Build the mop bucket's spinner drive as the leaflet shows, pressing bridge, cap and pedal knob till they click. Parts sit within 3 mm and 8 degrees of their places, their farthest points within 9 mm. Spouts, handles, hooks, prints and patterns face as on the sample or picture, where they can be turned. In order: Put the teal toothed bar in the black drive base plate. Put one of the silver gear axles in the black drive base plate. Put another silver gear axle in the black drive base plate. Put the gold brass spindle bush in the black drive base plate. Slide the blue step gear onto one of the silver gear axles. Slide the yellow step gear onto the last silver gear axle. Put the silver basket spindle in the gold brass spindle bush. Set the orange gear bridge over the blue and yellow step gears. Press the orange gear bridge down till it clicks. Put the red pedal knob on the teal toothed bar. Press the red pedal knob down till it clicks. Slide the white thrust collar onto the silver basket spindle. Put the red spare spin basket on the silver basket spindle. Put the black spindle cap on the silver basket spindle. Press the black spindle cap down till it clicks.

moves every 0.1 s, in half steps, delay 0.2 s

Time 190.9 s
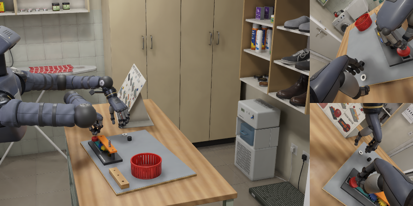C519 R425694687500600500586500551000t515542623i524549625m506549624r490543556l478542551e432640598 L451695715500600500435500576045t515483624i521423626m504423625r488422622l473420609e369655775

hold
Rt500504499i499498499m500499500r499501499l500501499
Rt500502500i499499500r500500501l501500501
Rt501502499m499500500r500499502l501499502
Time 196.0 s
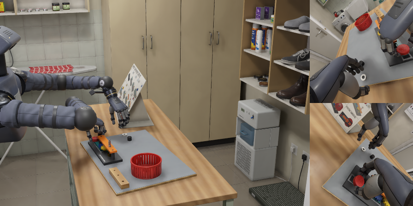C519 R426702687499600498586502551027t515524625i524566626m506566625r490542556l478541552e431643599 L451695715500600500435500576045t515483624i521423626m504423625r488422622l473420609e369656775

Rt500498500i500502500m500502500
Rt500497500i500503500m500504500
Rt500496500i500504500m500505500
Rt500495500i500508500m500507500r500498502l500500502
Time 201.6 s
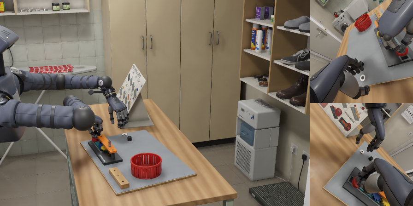C519 R425698687501600502586498551000t514542624i523550625m505550624r490543556l478541551e432642598 L450694715500600500435500576045t515483624i521423626m504423625r488422622l473420609e369656775

R502494496e502484500
R502482498
R500472500
R496480500
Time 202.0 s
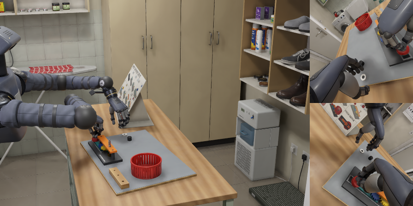C519 R426696687500600500586500551000t514543624i523550625m505550624r490543556l478541551e432640598 L451695715500600500435500576045t515483624i521423626m504423625r488422622l473420609e369656775

hold
hold
hold
hold
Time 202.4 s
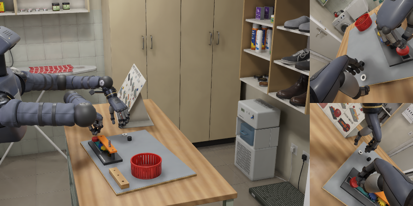C519 R425694687500600500586500551000t514543624i523550625m505550624r490543556l478541551e432639598 L451695715500600500435500576045t515483624i521423626m504423625r488422622l473420609e369656775

Rt501504499i500497500m501499500r500501498l500501498
Rt501502499i500498500m501500500r499500500l501500500
Rt501501499i500498499r500499502l501499502
Ri500499499r500499504l501499504
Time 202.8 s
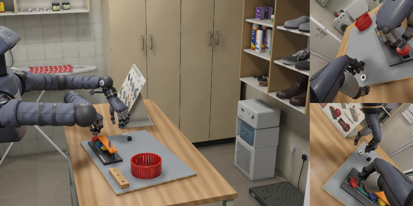C519 R425694687500600500586500551000t515542624i524550626m506550625r490543555l478542550e432639598 L451695715500600500435500576045t515483624i521423626m504423625r488422622l473420609e369656775

Rr500499503l501499503
Rr500499502 Lt500504501i500495501m500497500r500502499
Lt500513501i501485501m500490501r500516493l501506500
Rr500500501l500500501 Lt500522500i502477500m501480501r501531477l505529489
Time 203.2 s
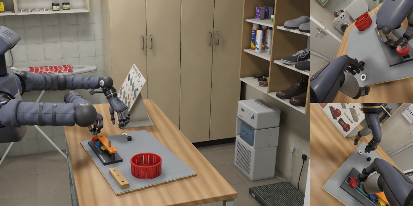C519 R425694687500600500586500551000t515540624i523548625m506550624r490541560l479540554e432639598 L451695715500600500435500576049t515485625i521420626m504422625r488424621l473421609e369656775

Lt500524498i503478498m502475500r502532458l507541468
Rt500504499 Lt500517498i502486498m502480499r503521457l504531456
Ll502512464
Ll500501483
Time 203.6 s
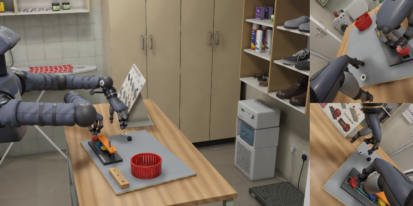C519 R425694687500600500586500551000t514540624i523548625m506550624r490542560l478540555e432639598 L451695715500600500435500576096t515509624i524396625m506397626r490459581l479461579e369656775

Lr500500494l501500495
Ll500499497
R502496498 L502502500500498500500t500491502i500505501m500505500l500499497
R504486496 L510506499500490500500t500484502i500512501m500512500
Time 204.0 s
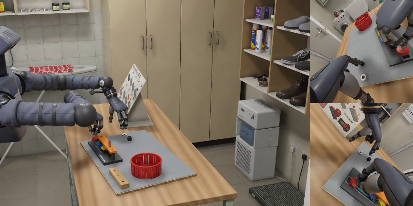C519 R425694687500600500586500551000t514540624i523548625m506550624r490542560l478540555e432639598 L451695715500600500435500576096t515512623i524396625m506394625r490460568l479462562e369656775

R513474489 L518510497500482500500t500485501i500510500
R535470467500498500500i501502500 L522514498500474500500t500490500m500511500
R554470448500494500500t501503499 L526516498500470500500t500492499i500506499m500512500
R565470437500494500500 L527516494502470500500t500489500i500510500m500512500
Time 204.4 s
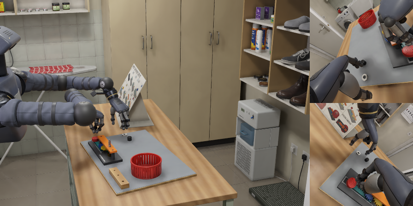C519 R429690684500600500586500552000t514540624i523548625m506550624r490542560l478540555e432636593 L454697715500600499426500567074t515496625i523408626m506406625r490460567l479461560e370657774

R569468433500494500500e489480413 L524516496502474498500t500488500i500511500m500512500
R569468433500494500500e482476416 L518518499500480498500t500490500i500511500m500511500
R569468435500494500500t500503499 L510520499500488500500t500498500i500504500m500505500
R567470435500494500500 L504514500500494500500t500498500i500505500m500505500
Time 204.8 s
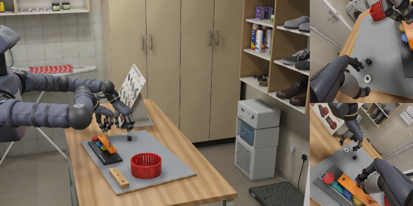C519 R444683670500600500583500556000t514540624i524548625m506550624r490542560l478540555e429632575 L459700714500600500414500551048t515483625i523420626m506421626r490460567l479461560e373658772

R569468435500494500500 Lt500495499i500504499m500504499r500500499
R569468435500494500500 Lt502477495i499513498m500512497r500500497l500499498
R569468435500494500500 Lt500492499i500505499m500504499r500500499l500500499
R569468435500494500500e479486460 Lt500505501i500498501m500497501l500500501
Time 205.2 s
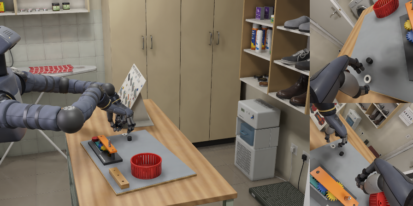C519 R461675654500600500580500560000t514540624i524548625m506550624r490542560l478540555e424630561 L460702714500600500413500549025t516470623i523430625m506431624r490460565l478461559e373659771

R569468435500494500500 Li501494501r500500501
R567470437500494500500
R561472442500494500500
R546480455500494498500
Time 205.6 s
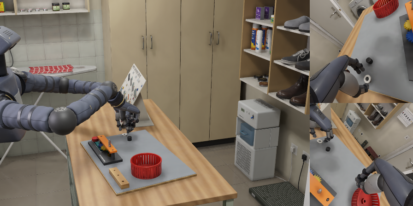C519 R474669642500600500578500563000t514540624i524548625m506550624r490542560l478540555e420628554 L460702715500600500413500549039t515480624i524426625m506426625r490460566l478461560e373659771

R528486472
R513494487
hold
hold
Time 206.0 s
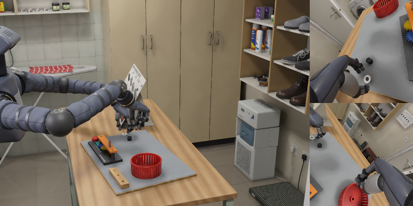C519 R481666635501600500576499565000t514540624i524548625m506550624r490542560l478540555e419628552 L460702715500600500413500549040t515480625i524426625m506426625r490460566l478461560e373659771

hold
hold
L500512498
L500524498
L498528498500500502500
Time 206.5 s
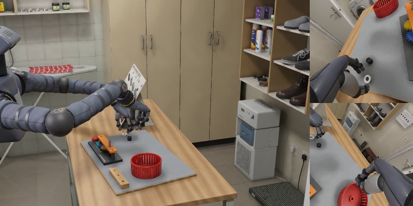C519 R481666635501600500576499565000t514540624i524548625m506550624r490542560l478540555e419628552 L460704714500600500413500549040t515480625i524426625m506426625r490460566l478461560e373659771

L498526498
L500516500
hold
hold
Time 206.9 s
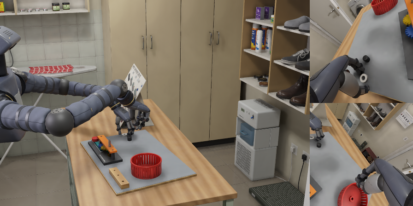C519 R481666635501600500576499565000t514540624i524548625m506550624r490542560l478540555e419628552 L460708714500600500413500549040t515481625i524426625m506426625r490460566l478461560e373661770

Lt500495500i500504500m500504500
Lt500494500i500505500m500505500
hold
Lt499493500i500505500m500505500
Li500505500m500505500
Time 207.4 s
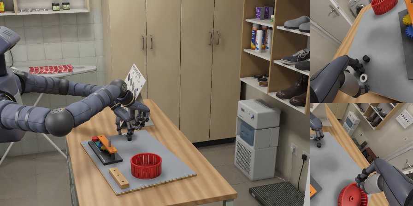C519 R481666635501600500576499565000t514540624i524548625m506550624r490542560l478540555e419628552 L460708714499600500413499549033t516479625i524431625m506431625r490460566l478461560e373661770

Lt499493499i500505500m500505500
Lt499491499i500505500m500505500
Li500505500m500505500
Li500505500m500505500
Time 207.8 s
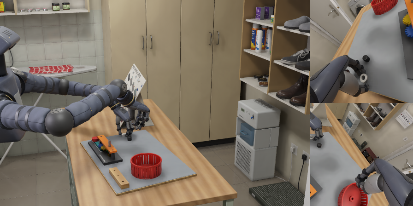C519 R481666635501600500576499565000t514540624i524548625m506550624r490542560l478540555e419628552 L460708714499600500413499549026t515477625i524436625m506436625r490460566l478461560e373661770

Lt500492499i500505500m500505500
Lt500496499i500506500m500505500
Lt500493498i499501499m500501499l501500499
Lt501488497i499502498m500502498r500499499l501500498
Lt501483496i499503498m500503498r500500497l501500497
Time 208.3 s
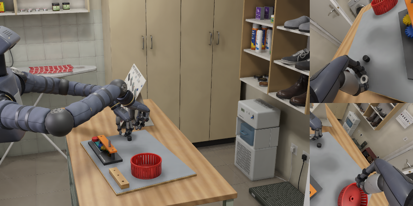C519 R481666635501600500576499565000t514540624i524548625m506550624r490542560l478540555e419628552 L460708714499600500413499549020t515476625i524441626m506441626r490460566l478461560e373661770

hold
Li499505499m500505498r500500497l501500497
Lt501486497r500500497
Li499506498r500500497l500500498
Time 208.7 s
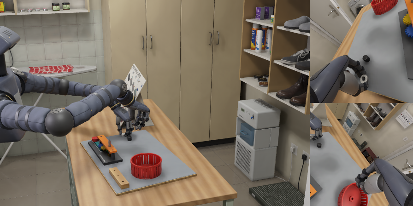C519 R481666635501600500576499565000t514540624i524548625m506550624r490542560l478540555e419628552 L460708714499600500413499549018t515474625i524440625m506440625r490460563l479461557e373661770

Lr500500497l500500498
L500502498
L500488498r500499497l500499498
L501470492500498500500
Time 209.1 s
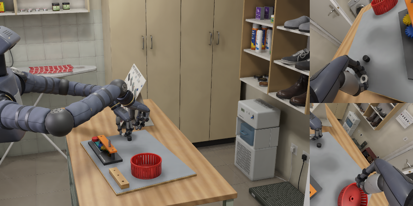C519 R481666635501600500576499565000t514540624i524548625m506550624r490542560l478540555e419628552 L460708714499600500413499549018t515474625i524441625m507440625r491460560l479461554e373661770

L496454470500490498500
L488450443500482498500m499506497r499499499l500499498
L482456420500476500500e536488477
L481462406500470500500
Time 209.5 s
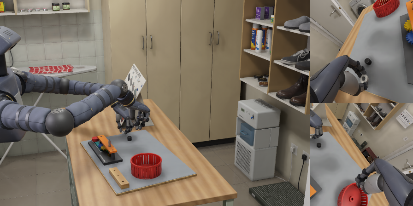C519 R481666635501600500576499565000t514540624i524548625m506550624r490542560l478540555e419628552 L459701710500600500410500544018t515473625i524440625m507440625r491459557l479460553e375659769

L482466400500468500500r500499499l500499499
L482468400500468502500
L482466400500468502500
L480466400500468500500
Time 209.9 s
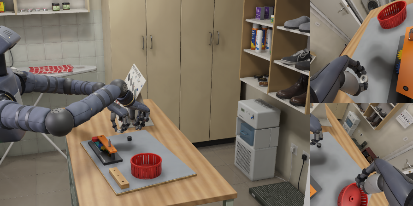C519 R481666635501600500576499565000t514540624i524548625m506550624r490542560l478540555e419628552 L455693690500600500403500524018t515473625i524440625m506440625r490458556l478459551e387659759

L480466400500468500500
L480468400500468500500e560484400
L481468402500470500500e556464400
L483472410500472500500e549440409
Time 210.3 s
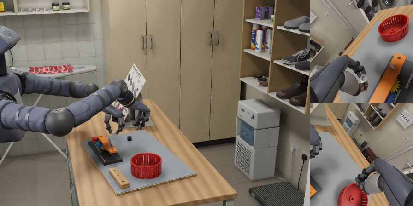C519 R481666635501600500576499565000t514540624i524548625m506550624r490542560l478540555e419628552 L451685668500600499400500500018t515473625i524440625m506440625r490458556l478458551e401657739

L486490441500480500500e531450438
L494510471500490500500e512478473
L498512494
hold
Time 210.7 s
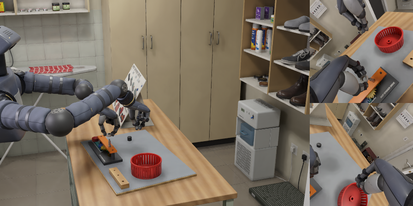C519 R481666634501600500576499565000t514540624i524548625m506550624r490542560l478540555e419628552 L448682651500600500402500481018t515473625i524440625m506440625r490458556l478458551e408649726

hold
hold
hold
L500504498498500500500
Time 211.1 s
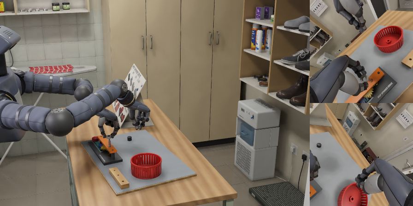C519 R481666635501600500576499565000t514540624i524548625m506550624r490542560l478540555e419628552 L448683652500600500402500481018t515473625i524440625m506440625r490458556l478458551e408649726

L502506496
L502504498498500502500
hold
hold
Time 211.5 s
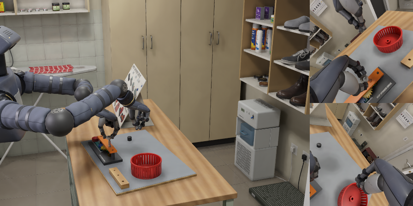C519 R481666635501600500576499565000t514540624i524548625m506550624r490542560l478540555e419628552 L448684651500600499402499481018t515473625i524440625m506440625r490458556l478458551e408649725

hold
hold
L500502500502500496500
L498506500502500494500
L498508500502500496500
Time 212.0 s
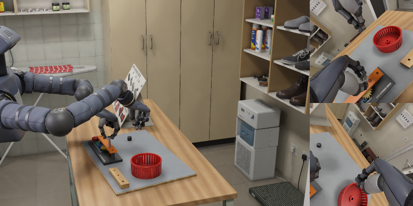C519 R481666635501600500576499565000t514540624i524548625m506550624r490542560l478540555e419628552 L448684651500600499402500481018t515473625i524440625m506440625r490458556l478458551e408649726

L500510500
L500512500
L500512500
L500508502
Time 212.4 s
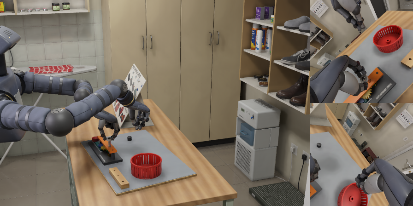C519 R481666635501600500576499565000t514540624i524548625m506550624r490542560l478540555e419628552 L448686651502600500402502481018t515473625i524440625m506440625r490458556l478458551e407650725

hold
L498500500
hold
Rt501504499
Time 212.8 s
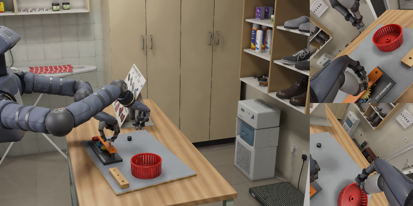C519 R481666635501600500576499565000t514540624i524548625m506550624r490542560l478540555e419628552 L448687651502600500402502481018t515473625i524440625m506440625r490458556l478458551e407651726

hold
L500502500
L502510500
L502518500
L502522500
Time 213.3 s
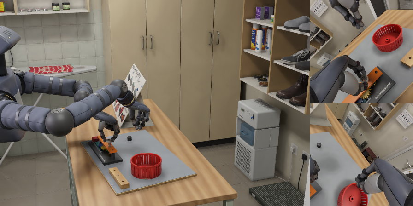C519 R481666635501600500576499565000t514540624i524548625m506550624r490542560l478540555e419628552 L448689651502600500402502481018t515473625i524440625m506440625r490458556l478458551e407652726

Rt500503499 L502520500
L500518500
L500514502
L500508502
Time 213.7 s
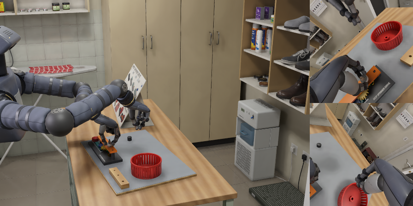C519 R481666635501600500576499565000t514540624i524548625m506550624r490542560l478540555e419628552 L448693651502600500402502481018t515473625i524440625m506440625r490458556l478458551e406654726

hold
Li498507498m500505498r500499500
hold
Lt501490498i499505499m500504499
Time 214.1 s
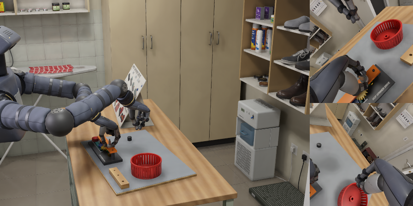C519 R481666635501600500576499565000t514540624i524548625m506550624r490542560l478540555e419628552 L448693651502600500402502481018t515473625i524440625m506440625r490458556l478458551e406655726

Lt500497499i500502499m500501499
Lt500501500i501499500m500499500r500501500
Lt500502500i500498500m500498500
Lt500503500i500497500m500497500
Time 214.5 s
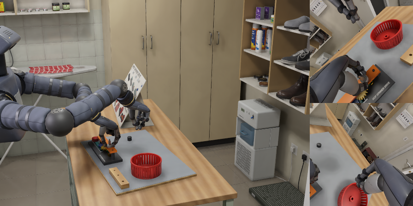C519 R481666635501600500576499565000t514540624i524548625m506550624r490542560l478540555e419628552 L448693651502600500402502481020t515474625i524439625m506439625r490457556l478458551e406655726

Lt500504500i500496500m500496500
Lt500505500i500492500m500492500r500501504l500502503
Lt500501500i500493500l500501503
Lr500501507l501502506
